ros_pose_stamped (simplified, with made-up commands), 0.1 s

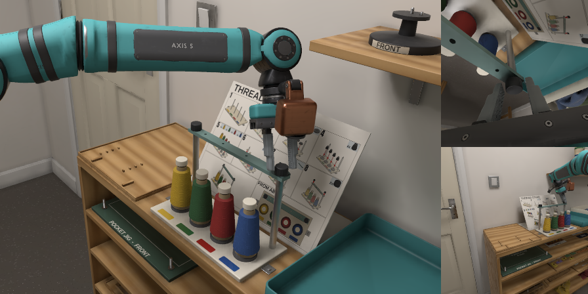R 511 -564 221, -31 -30 -90, 70 -71 0, 36. Camera -222 -841 648, 77 44 -46, 52 -86 4
pose: {position: {x: 0.5111, y: -0.5636, z: 0.2210}, orientation: {x: 0.902, y: 0.370, z: -0.205, w: 0.082}}
gripper: {position: 0.0360}

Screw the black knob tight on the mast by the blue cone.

pose: {position: {x: 0.5077, y: -0.5615, z: 0.2224}, orientation: {x: 0.778, y: 0.588, z: -0.177, w: 0.133}}
